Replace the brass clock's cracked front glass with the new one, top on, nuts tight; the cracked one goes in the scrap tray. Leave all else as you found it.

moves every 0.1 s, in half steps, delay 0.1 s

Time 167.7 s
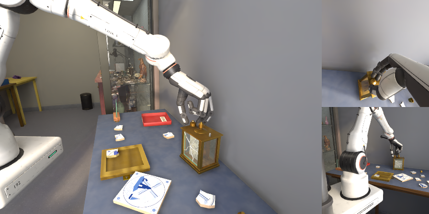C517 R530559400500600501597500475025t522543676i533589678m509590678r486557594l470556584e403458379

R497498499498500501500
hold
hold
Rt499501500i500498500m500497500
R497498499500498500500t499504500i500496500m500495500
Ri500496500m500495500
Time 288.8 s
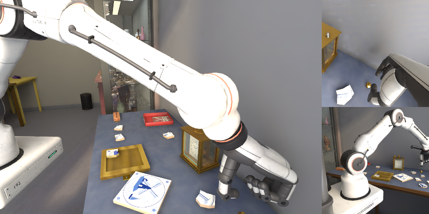C517 R550585329500600500599500516018t524539654i524594656m509562605r486557594l470555584e428480347

R499530496
hold
R498502501
hold
R498498501500498500500
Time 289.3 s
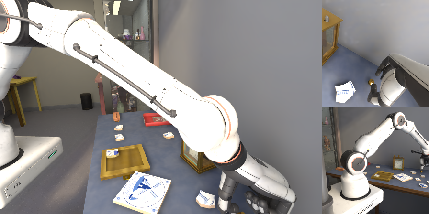C517 R550591328500600500599500516018t524539654i524594656m509562605r486557594l470555584e429482347

hold
hold
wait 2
R498502501
R498508501
R498516501
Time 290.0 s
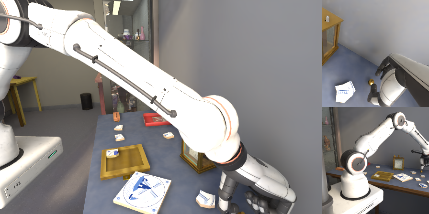C517 R550591328500600500599500517018t524539654i524594656m509562605r486557594l470555584e429482346

R500522500
R500524500
R498522501
R498516501
R498510501
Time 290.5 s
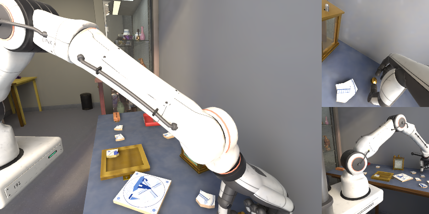C517 R550597328500600500599500517018t524539654i524594656m509562605r486557594l470555584e431485346

R498506501
R497504499
hold
hold
Rt500505500i500496501
